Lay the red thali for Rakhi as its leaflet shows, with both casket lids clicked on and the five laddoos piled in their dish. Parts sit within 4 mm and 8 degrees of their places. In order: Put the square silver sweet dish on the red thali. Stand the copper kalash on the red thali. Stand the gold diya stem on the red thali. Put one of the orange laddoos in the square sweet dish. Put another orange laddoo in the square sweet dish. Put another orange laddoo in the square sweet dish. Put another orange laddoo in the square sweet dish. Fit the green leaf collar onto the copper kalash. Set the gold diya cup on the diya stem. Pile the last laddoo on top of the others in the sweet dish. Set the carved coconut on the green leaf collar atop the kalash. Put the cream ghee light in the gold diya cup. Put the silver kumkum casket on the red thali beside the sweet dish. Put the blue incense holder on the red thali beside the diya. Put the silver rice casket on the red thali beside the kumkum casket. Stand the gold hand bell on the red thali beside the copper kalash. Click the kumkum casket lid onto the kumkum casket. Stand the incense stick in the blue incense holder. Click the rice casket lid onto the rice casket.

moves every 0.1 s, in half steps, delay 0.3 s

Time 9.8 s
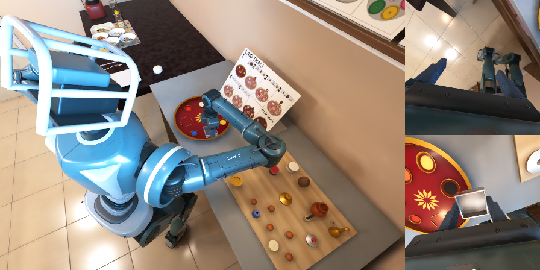C555 R504690389501600499528499404058e550631330 L386654416501600501585500448110e316626403

R419516583502484502500
R426520576502486502500e432508577
R436524565502490500500
R455526546
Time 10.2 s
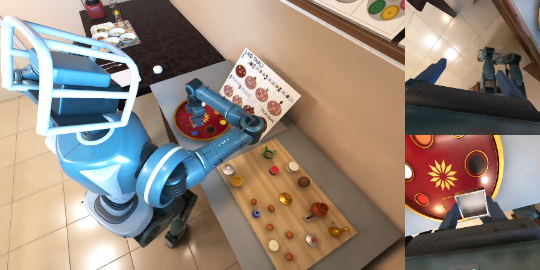C555 R485692409500600499542499409058e537634351 L386654416501600501585500448110e316626403

R474524526
R490516513
hold
hold
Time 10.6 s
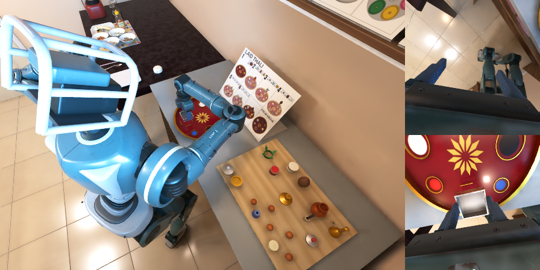C555 R476697417501600500544500410058e527636361 L386654416501600500585500448110e316626403

hold
R500518502
R498536502
R498540502
R500530502
